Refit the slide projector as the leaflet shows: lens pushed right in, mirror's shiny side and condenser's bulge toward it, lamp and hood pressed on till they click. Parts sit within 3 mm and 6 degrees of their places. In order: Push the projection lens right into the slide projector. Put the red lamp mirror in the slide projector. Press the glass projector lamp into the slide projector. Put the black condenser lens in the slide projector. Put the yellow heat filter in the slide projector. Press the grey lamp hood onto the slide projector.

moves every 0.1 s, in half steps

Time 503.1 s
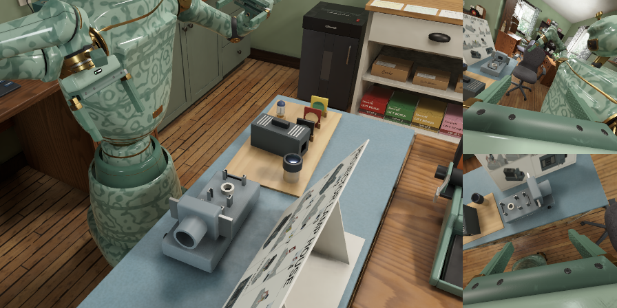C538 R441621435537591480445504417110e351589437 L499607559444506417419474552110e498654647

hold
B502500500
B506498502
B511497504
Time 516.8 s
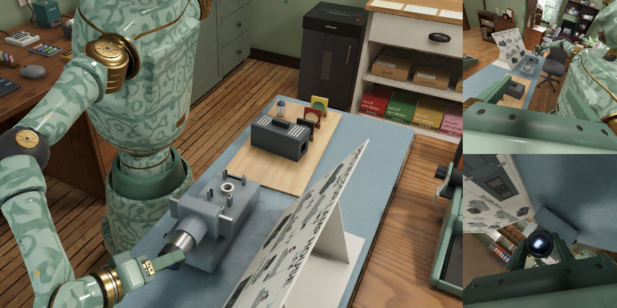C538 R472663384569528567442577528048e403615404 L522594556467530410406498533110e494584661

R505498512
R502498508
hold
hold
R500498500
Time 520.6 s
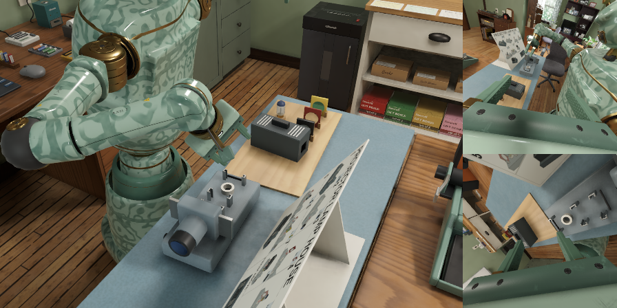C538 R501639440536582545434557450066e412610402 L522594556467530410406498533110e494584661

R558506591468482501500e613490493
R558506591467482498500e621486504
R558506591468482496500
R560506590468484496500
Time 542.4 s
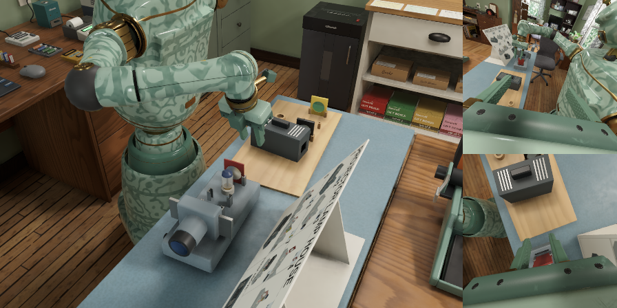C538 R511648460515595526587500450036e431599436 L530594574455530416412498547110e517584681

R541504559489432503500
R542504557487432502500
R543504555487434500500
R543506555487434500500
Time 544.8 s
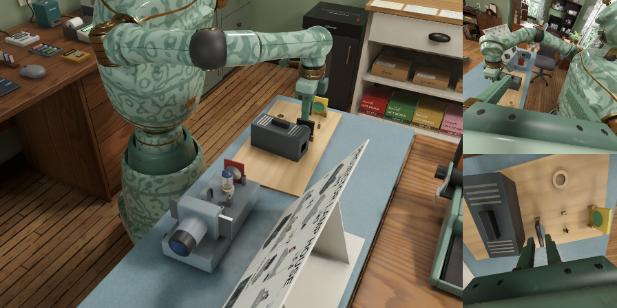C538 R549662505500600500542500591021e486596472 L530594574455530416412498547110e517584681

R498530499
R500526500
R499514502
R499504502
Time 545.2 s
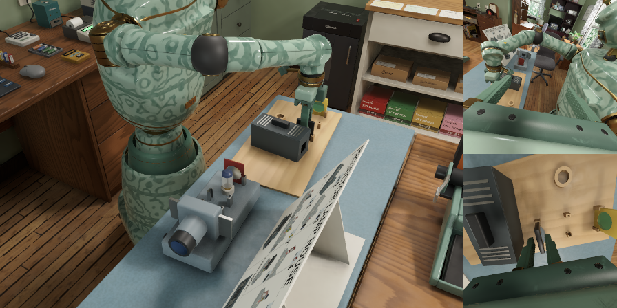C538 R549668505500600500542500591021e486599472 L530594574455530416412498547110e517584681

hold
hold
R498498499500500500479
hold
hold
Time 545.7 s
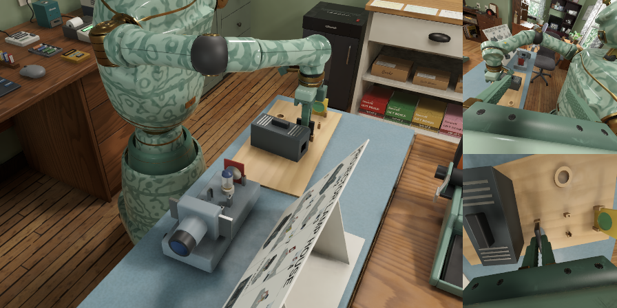C538 R549668505500600500542500591008e486599472 L530594574455530416412498547110e517584681

hold
R500496500
R500484500
R500472500
R497464501
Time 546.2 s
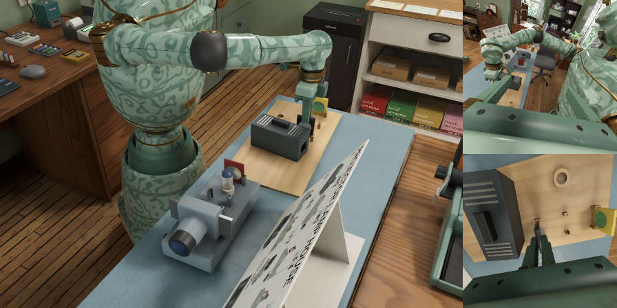C538 R549664505500600500542500591008e486597472 L530594574455530416412498547110e517584681

R498456499501502498500
R496440495500510500500
R490426490500522500500
R482424479500542500500
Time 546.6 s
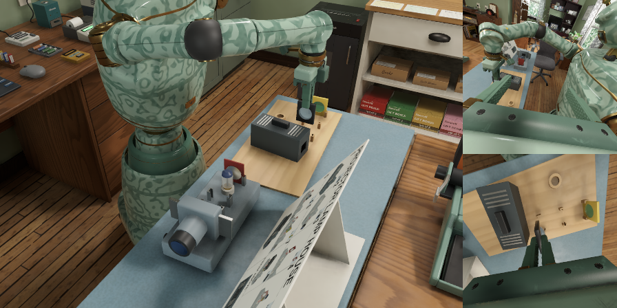C538 R548650504501600500553500585008e484590471 L530594574455530416412498547110e517584681

R475430471502558501500
R468440462502566501500
R465450456502568501500
R461458451501568503500
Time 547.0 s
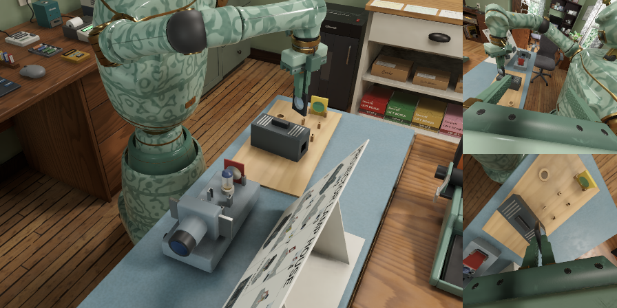C538 R541638495501600500587499549008e476583465 L530594574455530416412498547110e517584681

R458466448499568502500
R456474447500568500500
R455478444502568501500
R455484444501568503500
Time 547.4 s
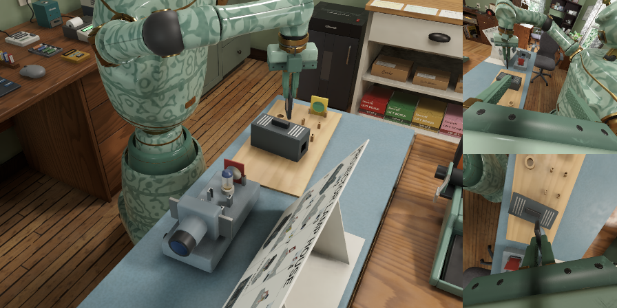C538 R532633483500600501600500499008e466580456 L530594574455530416412498547110e517584681

R454488443499568502500
R454492443500568500500
R453494440500568500500
R453496440499568502500
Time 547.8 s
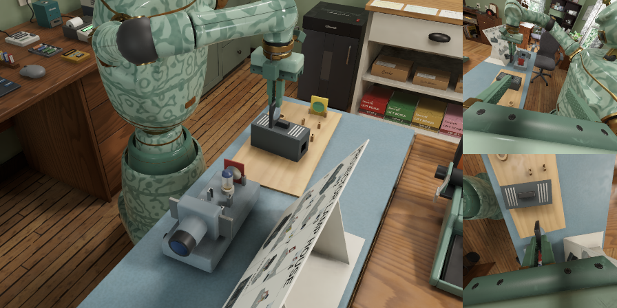C538 R522631470501600500587500450008e454581448 L530594574455530416412498547110e517584681

R454498443501568503500
R454500443502568501500
R454500443500568500500
R452502442500568500500
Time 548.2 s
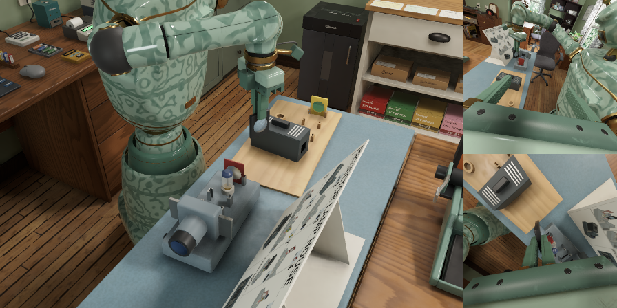C538 R512632457501600500550500414008e443583443 L530594574455530416412498547110e517584681

R452504442499568502500
R454504443499568502500
R455506441500568500500
R454510443500568500500
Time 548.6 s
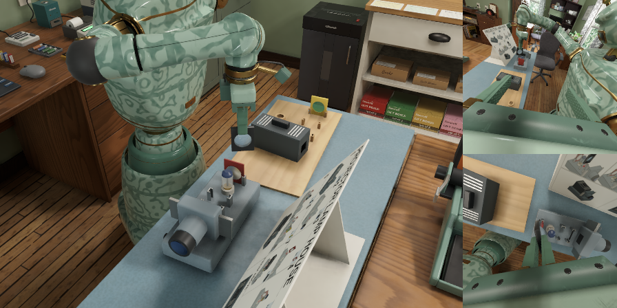C538 R502633445501600500501500400008e432586439 L530594574455530416412498547110e517584681

R454516443500566500500
R451524439499560502500
R451534439499550502500
R463542455500530500500
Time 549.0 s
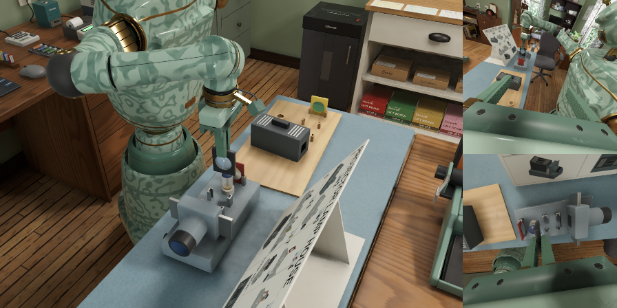C538 R492639432500600500460500408008e421592436 L530594574455530416412498547110e517584681

R478546474500512500500
R490540490
R496530498
R500516500
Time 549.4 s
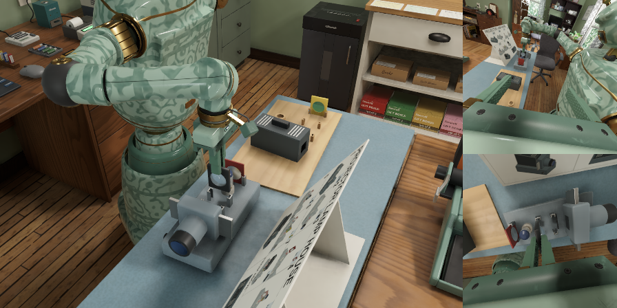C538 R490648430500600500458500409008e418596435 L530594574455530416412498547110e517584681

hold
hold
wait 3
R497498501
hold
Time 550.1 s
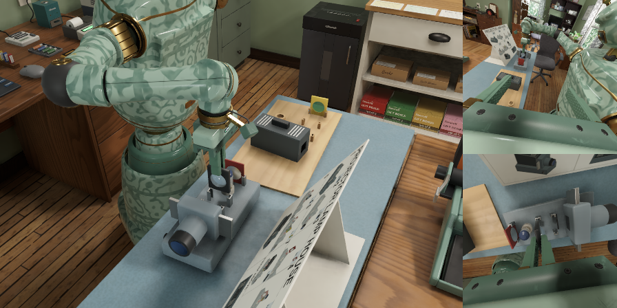C538 R490648430500600500458500409008e418597435 L530594574455530416412498547110e517584681

hold
hold
R500504500499500502500
R501510498
R501512498499500502500
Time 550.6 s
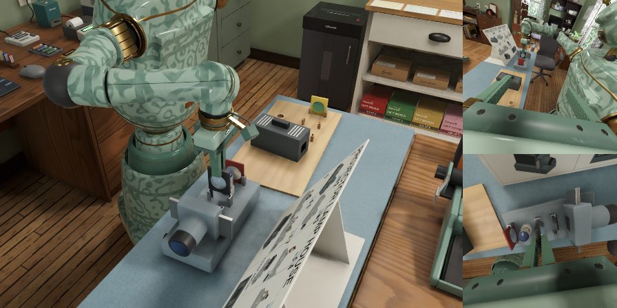C538 R491649429499600500458500409008e419597435 L530594574455530416412498547110e517584681

R500512500
R497514501
R497516501
R500520500
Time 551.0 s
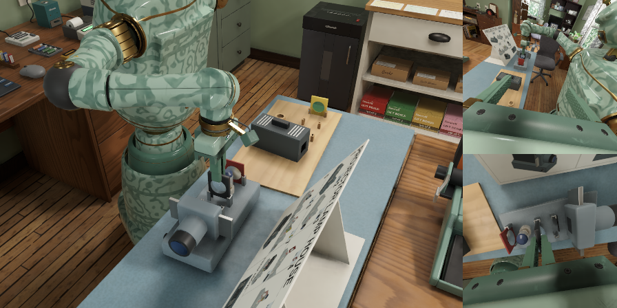C538 R491653429499600500458499409008e419598435 L530594574455530416412498547110e517584681

R500524500
R499524502
R497520501
R497512501
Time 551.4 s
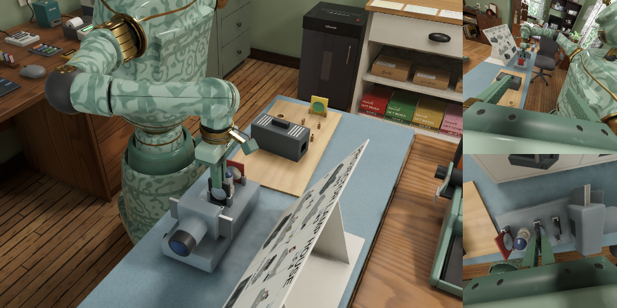C538 R491657429499600500458499409008e419600435 L530594574455530416412498547110e517584681

hold
hold
R500504500500500500520
R500498500
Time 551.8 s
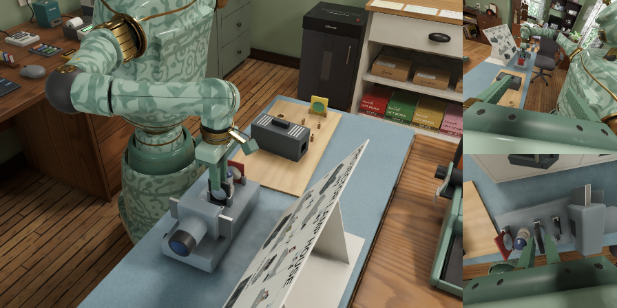C538 R491657429499600500458499409019e419600435 L530594574455530416412498547110e517584681

R500482500
R500462504
R513458523e510476503
R528462545499500497500
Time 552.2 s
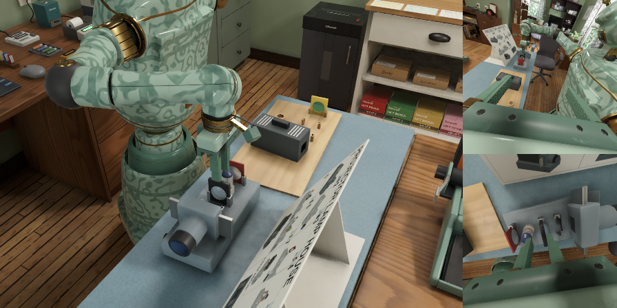C538 R492651433499600499458499409028e420597435 L530594574455530416412498547110e517584681

R544474570498500495500
R555486587498500492500
R560494594497500489500
R560498594496500486500
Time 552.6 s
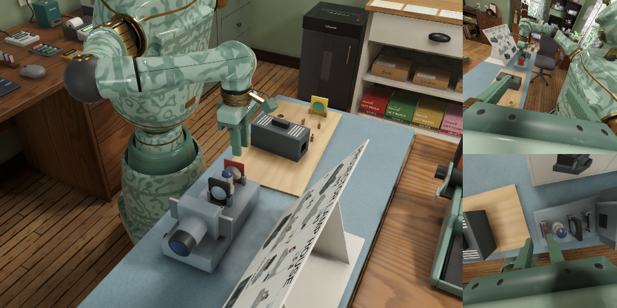C538 R504648451506600496458499409028e429595436 L530594574455530416412498547110e517584681

R559502596494500485500
R561504597494500485500
R561504597496498486500e575496520
R562506595496498486500e577494526
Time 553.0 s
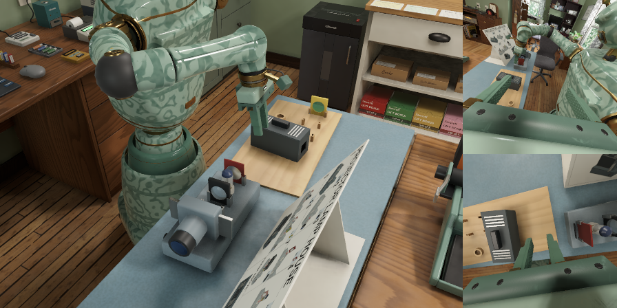C538 R517649472515598492458499409028e444594439 L530594574455530416412498547110e517584681

R560506594496500486500
R559506596496500486500
R562506595496500486500
R562508595494500485500
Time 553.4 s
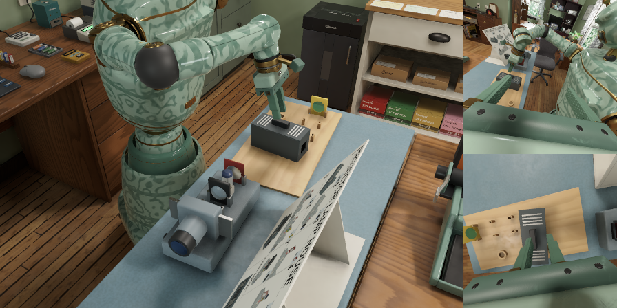C538 R530650492524596488458499409028e461594448 L530594574455530416412498547110e517584681

R562508595494500485500
R560506594496500486500
R560506594496500486500
R560508594494500485500
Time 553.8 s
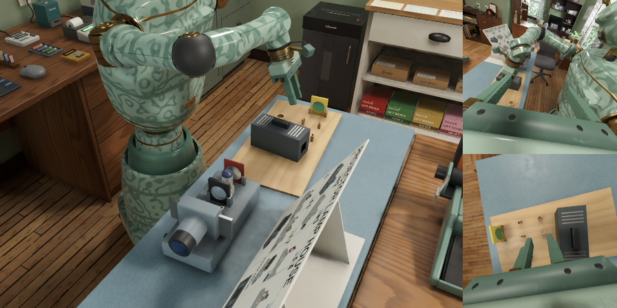C538 R543652512533593484458500409028e478595462 L530594574455530416412498547110e517584681

R559510596494498485500
R560510594494498485500
R555512587497500489500
R548516579498500492500
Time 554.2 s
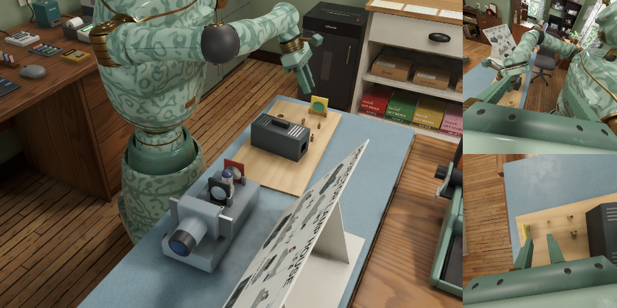C538 R555655532541589481458500409028e491597481 L530594574455530416412498547110e517584681

R536516559
R523516537
R511510517
hold
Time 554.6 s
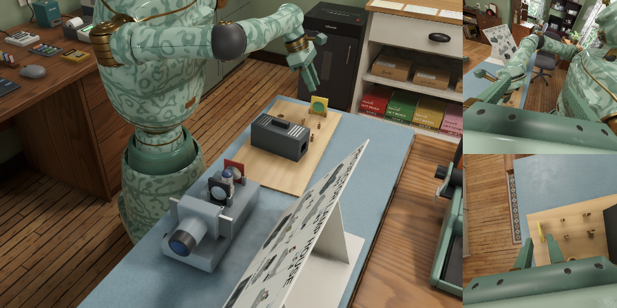C538 R559658539542589481458500409028e495599491 L530594574455530416412498547110e517584681

hold
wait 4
R501500498
hold
hold
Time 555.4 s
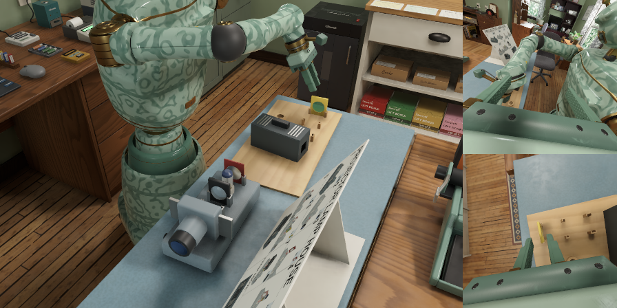C538 R560658539542589481458500409028e495600491 L530594574455530416412498547110e517584681

hold
R501512498500500500490
R506528494499502502500
R508534493
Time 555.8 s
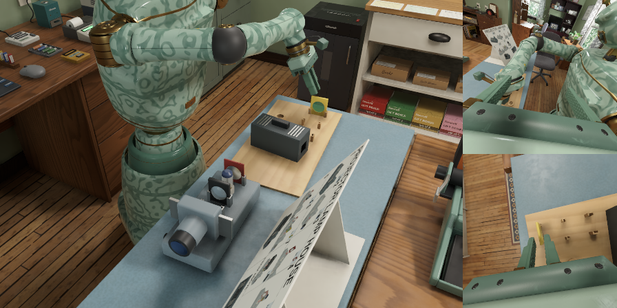C538 R561662538541589480458499409018e495602491 L530594574455530416412498547110e517584681

R509530496
R506528497
R505524496
R504514497
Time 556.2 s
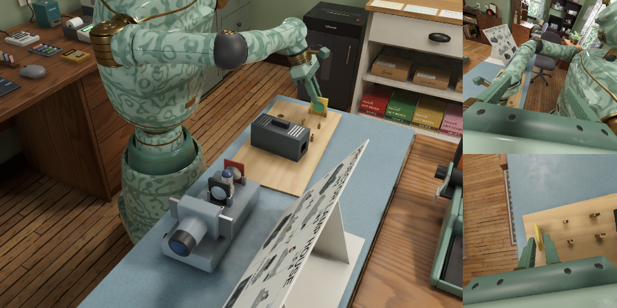C538 R562668537541589480458499409018e496606492 L530594574455530416412498547110e517584681

hold
hold
hold
R498498499500500500482
hold
